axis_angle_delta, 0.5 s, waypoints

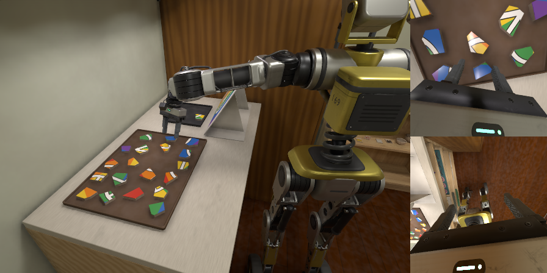R 321 -118 1258, 0 0 -100, 0 -100 0, 110. L 158 622 919, -23 15 -96, 56 83 0, 61. Base. Camera -667 423 1441, 84 5 -54, 5 -100 0

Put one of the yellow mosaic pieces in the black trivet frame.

right position: 0.0 0.0 0.0
left position: -4.3 2.0 -0.7; rotation: 0.04 0.11 0.99 25.4
base: 0.0 0.0 0.0
